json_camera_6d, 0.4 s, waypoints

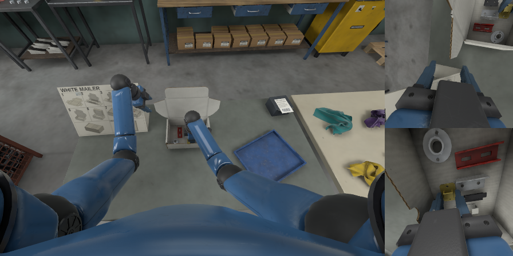R -1 72 922, 0 53 85, -5 -85 53, 31. L -237 -128 838, 25 24 94, 4 97 -26, 63. Base. Head 0 58. Camera 841, 0 -53 -85
{"right": {"position": [-0.001, 0.072, 0.922], "rotation": [-0.999, 0.040, -0.026, -0.048, -0.847, 0.530], "gripper": 0.031}, "left": {"position": [-0.237, -0.128, 0.838], "rotation": [0.968, -0.105, -0.228, 0.045, 0.966, -0.255], "gripper": 0.063}, "base": [0.000, 0.000, 0.000], "head": [0.001, 1.013]}

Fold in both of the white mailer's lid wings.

{"right": {"position": [-0.001, 0.036, 0.864], "rotation": [-0.999, 0.040, -0.026, -0.048, -0.850, 0.524], "gripper": 0.031}, "left": {"position": [-0.237, -0.128, 0.838], "rotation": [0.968, -0.105, -0.228, 0.045, 0.966, -0.255], "gripper": 0.063}, "base": [0.000, 0.000, 0.000], "head": [0.001, 1.013]}
